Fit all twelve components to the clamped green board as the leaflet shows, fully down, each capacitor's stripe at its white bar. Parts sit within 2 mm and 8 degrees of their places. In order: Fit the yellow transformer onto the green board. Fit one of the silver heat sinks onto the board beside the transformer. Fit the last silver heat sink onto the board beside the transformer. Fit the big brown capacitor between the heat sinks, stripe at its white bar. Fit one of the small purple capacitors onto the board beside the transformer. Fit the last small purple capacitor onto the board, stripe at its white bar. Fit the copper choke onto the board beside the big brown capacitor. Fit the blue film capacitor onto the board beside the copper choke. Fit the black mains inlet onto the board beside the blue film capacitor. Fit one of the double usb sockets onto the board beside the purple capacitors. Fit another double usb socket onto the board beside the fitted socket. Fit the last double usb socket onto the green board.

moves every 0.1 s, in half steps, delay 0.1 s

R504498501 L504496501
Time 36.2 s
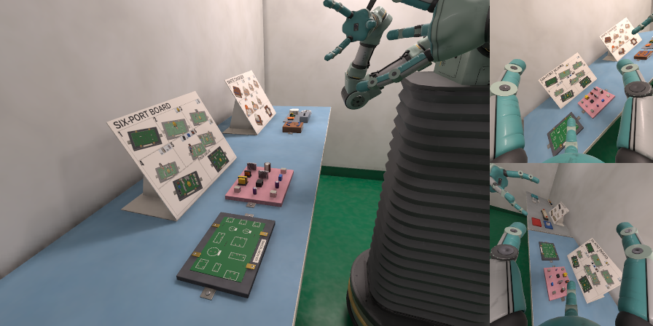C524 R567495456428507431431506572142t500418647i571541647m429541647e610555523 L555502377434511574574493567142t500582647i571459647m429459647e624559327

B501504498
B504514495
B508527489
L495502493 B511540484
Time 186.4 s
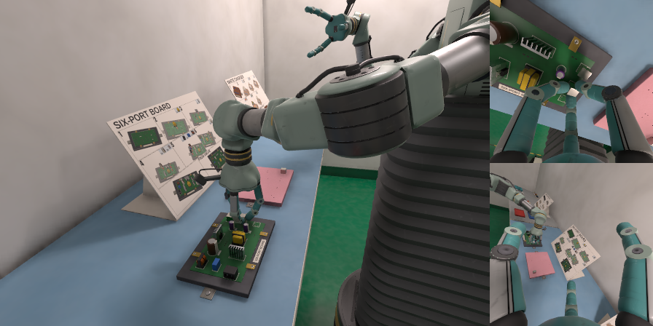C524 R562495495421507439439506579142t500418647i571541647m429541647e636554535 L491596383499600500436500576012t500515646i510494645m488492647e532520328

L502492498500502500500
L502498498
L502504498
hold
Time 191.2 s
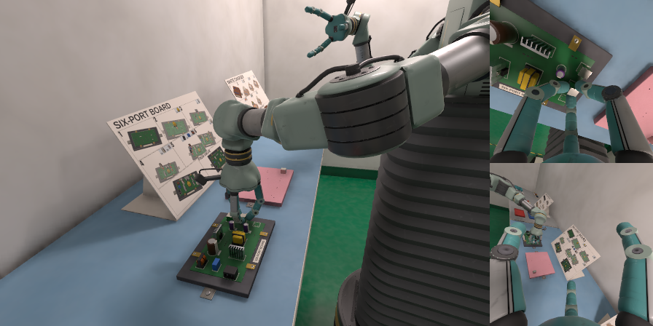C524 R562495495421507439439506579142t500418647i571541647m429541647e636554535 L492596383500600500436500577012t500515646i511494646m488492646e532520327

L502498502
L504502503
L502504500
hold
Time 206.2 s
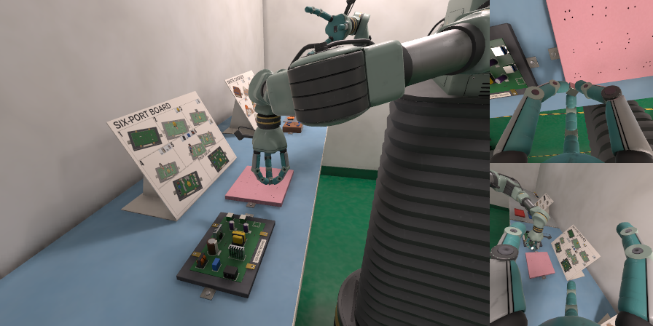C524 R562495495421507439439506579142t500418647i571541647m429541647e636555536 L510585407500600500495500600013t500515647i511494646m487492647e526514339

L462496396498446500500
L465498403498446500500
L470500416500446502500
L476506430500446502500
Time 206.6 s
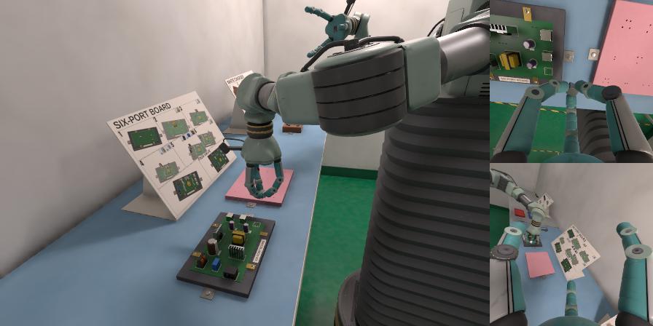C524 R562495495421507439439506579142t500418647i571541647m429541647e636555536 L504585391500600500467500594013t500515646i511494646m487492647e531514327

L484514450500446502500
L489522465500448500500
L496528481500462500500
L500532490
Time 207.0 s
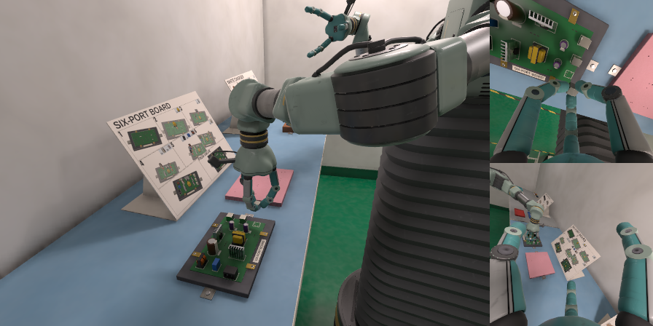C524 R562495495421507439439506579142t500418647i571541647m429541647e636555536 L500587381500600500442500581013t500515646i511494646m487492647e535515321

L501524496
hold
hold
hold
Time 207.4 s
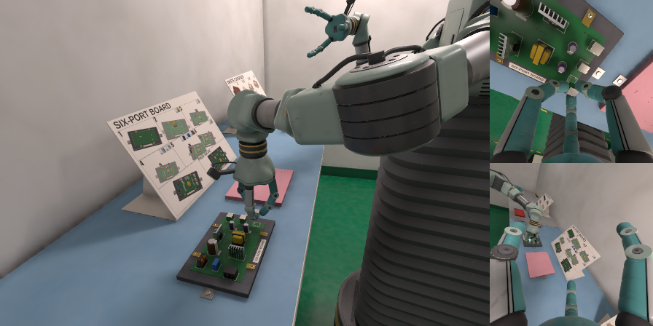C524 R562495495421507439439506579142t500418647i571541647m429541647e636555536 L500591380500600500434500575013t500515646i511494646m487492647e535517321

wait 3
L504496503
hold
L504496503
hold
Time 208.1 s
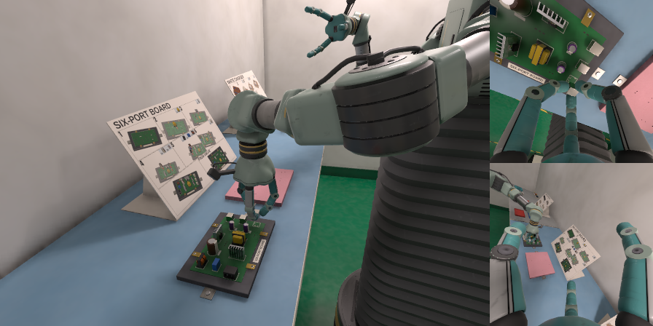C524 R562495495421507439439506579142t500418647i571541647m429541647e636555536 L500592380500600500434500576013t500515646i511494646m487492647e535517321

hold
L500510500
L498520500500502500500
L498524498
L502520498
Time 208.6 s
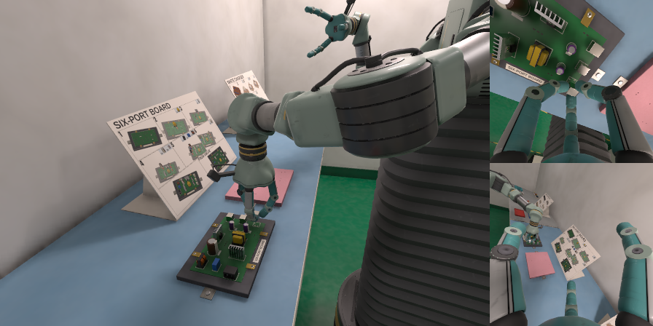C524 R562495495421507439439506579142t500418647i571541647m429541647e636555536 L500593381500600500435500576013t500515646i511494646m487492647e535518322

L504514499
L506510501
L506506501
hold
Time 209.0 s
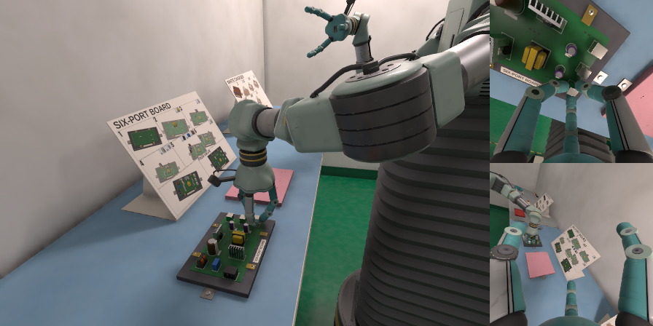C524 R562495495421507439439506579142t500418647i571541647m429541647e636555536 L500596381500600500435500576013t500515646i511494646m487492647e535519322

hold
hold
L500500498
hold
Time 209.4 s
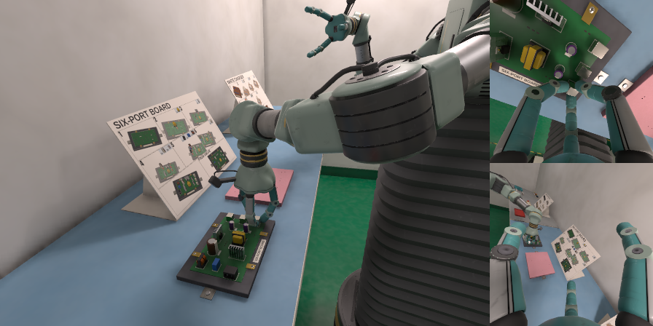C524 R562495495421507439439506579142t500418647i571541647m429541647e636555536 L500597381500600500435500576013t500515646i511494646m487492647e535520322

L500502498
L502502500
hold
L502500500
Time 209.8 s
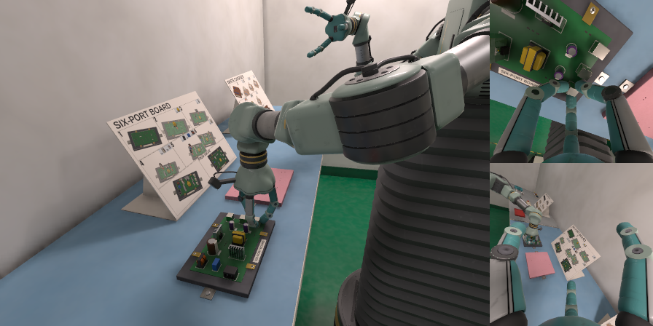C524 R562495495421507439439506579142t500418647i571541647m429541647e636555536 L500597380500600500435500576013t500515646i511494646m487493646e535520322

hold
hold
L502498500t500497499i499501500m503504499
L502496500t500501500i499500500m500500501
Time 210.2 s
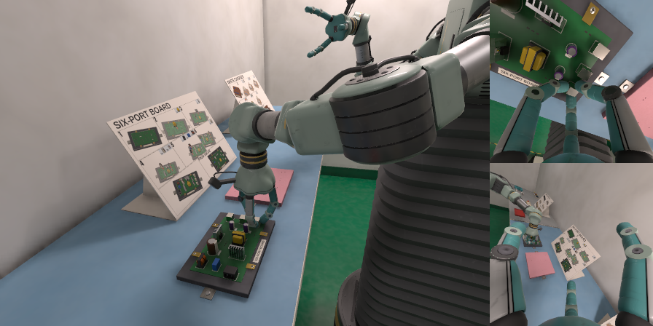C524 R562495495421507439439506579142t500418647i571541647m429541647e636555536 L500597380500600500435500576013t500515646i511494646m488492646e535520322

L502494500t500502500i501499500m499499500
L502492500t500503500i503499500m498499500
Lt500503500i504498500m497499499
L502492498
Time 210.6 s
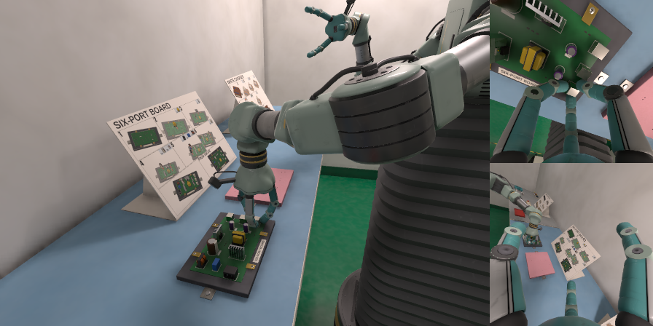C524 R562495495421507439439506579142t500418647i571541647m429541647e636555536 L500597381500600500435500576017t500518647i513493646m486491647e535520322

Li503498500m497499500
Lm498499500
Li502499500
Li501499500
hold
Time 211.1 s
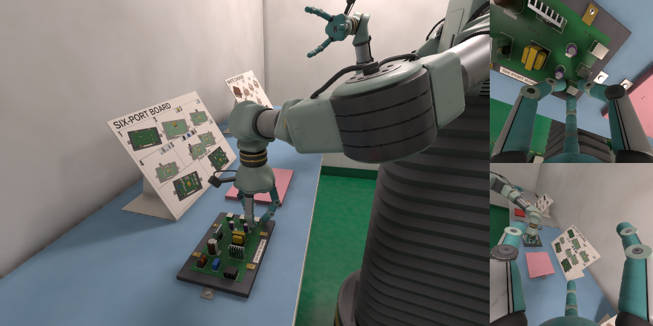C524 R562495495421507439439506579142t500418647i571541647m429541647e636555536 L500596380500600500435500576023t500520647i517491646m483490647e535519322

hold
L502486500
L502472500
L502454500
L502440500
L502432500
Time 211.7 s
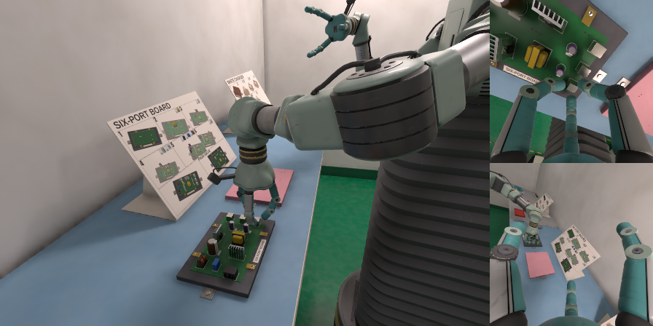C524 R562495495421507439439506579142t500418647i571541647m429541647e636555536 L500594380500600500435500576024t500520647i517490646m483490647e535518321

L502432500
L502448500
hold
hold
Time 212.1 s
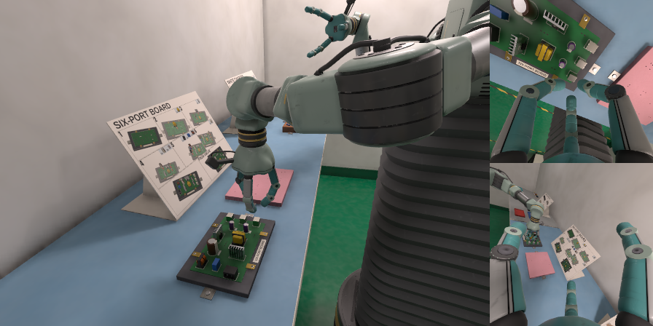C524 R562495495421507439439506579142t500418647i571541647m429541647e636555536 L500584380500600500435500576024t500520647i517490646m483490647e535514320

hold
hold
hold
L503496496505506505500t500509500i507496500m493496500
L504494493510514512500t500517500i515491500m486492500
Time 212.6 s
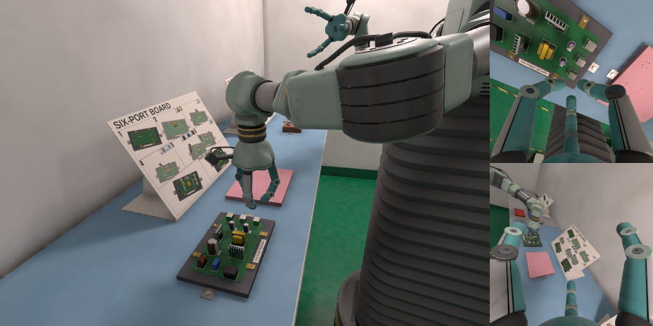C524 R562495495421507439439506579142t500418647i571541647m429541647e636555536 L500583380500600500435500576024t500520647i517490646m483490647e535513320

L505492485514522519500t500524500i521488500m479488500
L506490479517530526500t500526500i524486500m476486500
L506490469520532531500t500527500i525486500m475486500
L506486460519536535500t500527500i525486500m475486500
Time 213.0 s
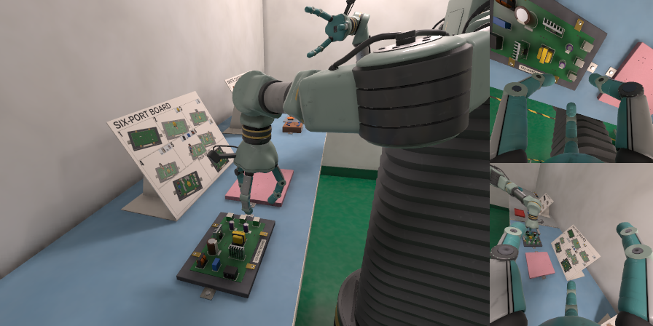C524 R562495495421507439439506579142t500418647i571541647m429541647e636555536 L500582379493600506443491581068t500543647i536479647m464479647e539513315

L505484454519536537500t500528499i525486499m475486499
L504482450519536537500t500522499i520488499m480488499
L505482448517534538500t500512499m488493499
L505482446516534540500t500505500i505497500
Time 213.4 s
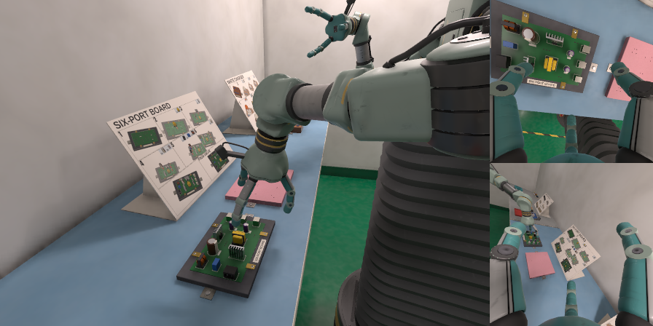C524 R562495495421507439439506579142t500418647i571541647m429541647e636555536 L500580373477595519462473589137t500578647i566462647m434462647e549511302

L505482446514532542500
L505482446512532541500
L505482446512532543500t500499500
L505484446510532543500t500499500
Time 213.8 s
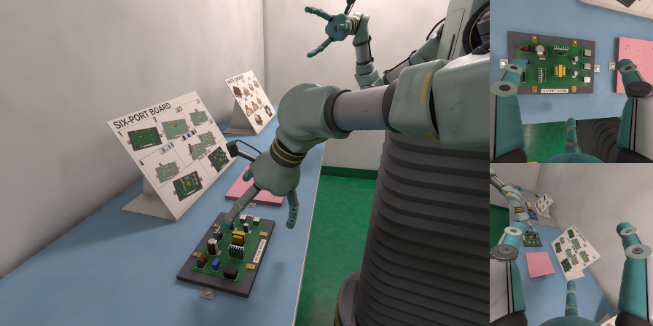C524 R562495495421507439439506579142t500418647i571541647m429541647e636555535 L499578365462587531485461591142t500583647i571459647m429459646e561506292

L505484448509530545500
L504486452507528546500
L505486458506526548500
L505488466505526546500
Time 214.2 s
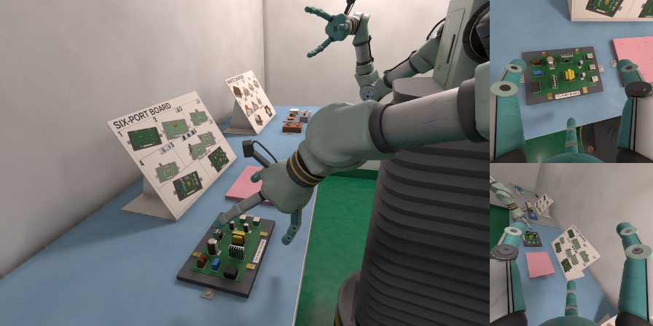C524 R562495495421507439439506579142t500418647i571541647m429541647e636555535 L499576357449575542509456589142t500582647i571459647m429459646e572500286

L507490477504522542500
L507494485503518533500
L507498493503512523500
hold
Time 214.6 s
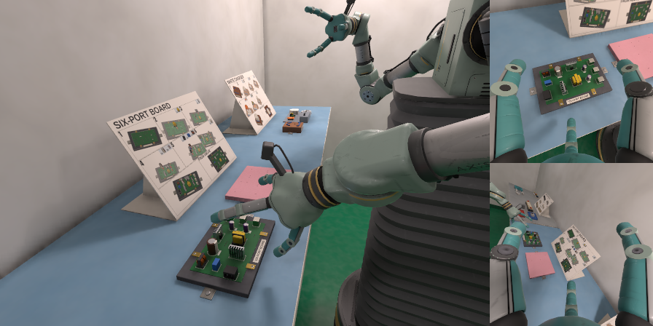C524 R562495495421507439439506579142t500418647i571541647m429541647e636555535 L499574353439561550530459586142t500582647i571459647m429459646e579500283

hold
hold
hold
hold
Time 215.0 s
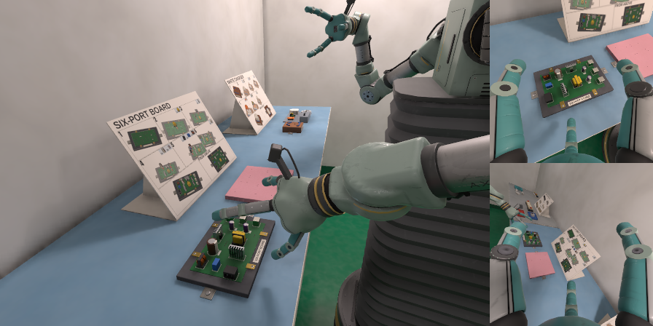C524 R562495495421507439439506579142t500418647i571541647m429541647e636555535 L499574352437557553534459585142t500582647i571459647m429459646e581503282

hold
hold
hold
hold
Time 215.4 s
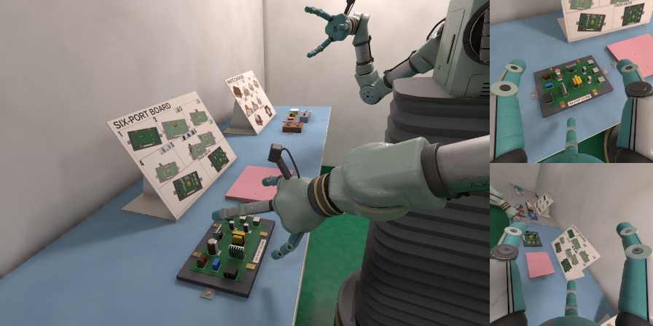C524 R562495495421507439439506579142t500418647i571541647m429541647e636555535 L499574352437557553534459585142t500582647i571459647m429459646e581503282

hold
hold
hold
hold
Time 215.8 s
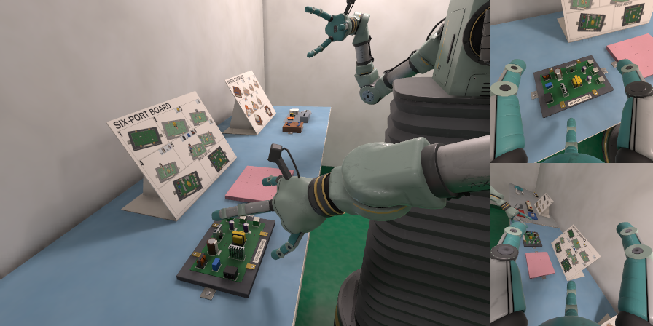C524 R562495495421507439439506579142t500418647i571541647m429541647e636555535 L499574352437557553534459585142t500582647i571459647m429459646e581503282

done
